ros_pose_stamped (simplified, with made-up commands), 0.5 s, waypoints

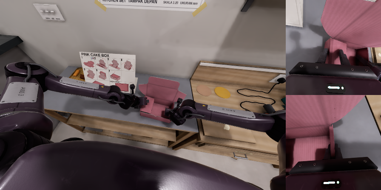R 468 -119 23, 56 -3 -83, -6 -100 0, 9. L 480 84 77, 56 -35 -75, -5 -92 40, 39. Base. Head 13 54. Camera 126 17 657, 57 13 -81, 22 -98 0
right_pose: {position: {x: 0.4679, y: -0.1186, z: 0.0227}, orientation: {x: 0.956, y: -0.028, z: 0.294, w: 0.009}}
right_gripper: {position: 0.0094}
left_pose: {position: {x: 0.4798, y: 0.0836, z: 0.0767}, orientation: {x: 0.935, y: 0.037, z: 0.292, w: 0.200}}
left_gripper: {position: 0.0387}
base: {forward: 0.0000, left: 0.0000, turn_left: 0.000}
head: {pan: 0.220, tilt: 0.948}

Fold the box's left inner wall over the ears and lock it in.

right_pose: {position: {x: 0.4677, y: -0.1188, z: 0.0195}, orientation: {x: 0.954, y: -0.026, z: 0.298, w: 0.010}}
right_gripper: {position: 0.0077}
left_pose: {position: {x: 0.4779, y: 0.0831, z: 0.0447}, orientation: {x: 0.952, y: -0.004, z: 0.297, w: 0.074}}
left_gripper: {position: 0.0218}
